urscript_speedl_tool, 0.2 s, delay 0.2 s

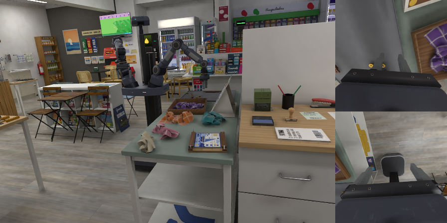R -412 270 2109, 0 100 0, -95 0 31, 110. L 327 444 2221, 0 100 0, -62 0 -78, 40. Base. Camera 576, -2 28 96, 100 8 0

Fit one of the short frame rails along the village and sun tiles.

speedl(in_tool([0.000, 0.000, 0.000, 0.00, 0.00, 0.00]), a=5) # right
rq_move(0) # right
speedl(in_tool([-0.017, -0.005, 0.000, 0.00, -0.01, -0.22]), a=5) # left
rq_move(163) # left
set_base([0.000, 0.000, 0.00])
